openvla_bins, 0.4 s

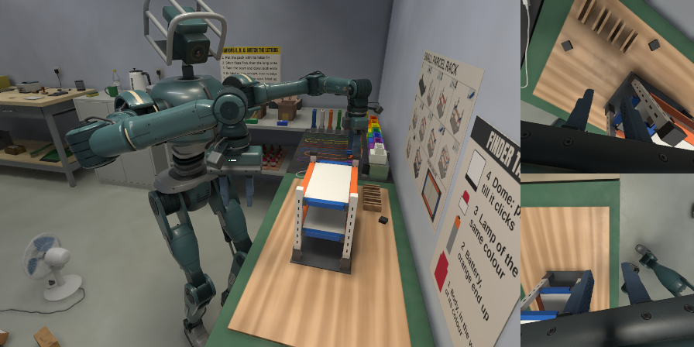R -49 59 646, 3 89 45, -100 -1 9, 41. L 333 -92 1053, 3 89 45, 6 44 -89, 39. Base. Camera 645, -3 -89 -45

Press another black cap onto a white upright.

128 128 128 128 128 128 95 137 156 199 127 75 103 91 128 128 128
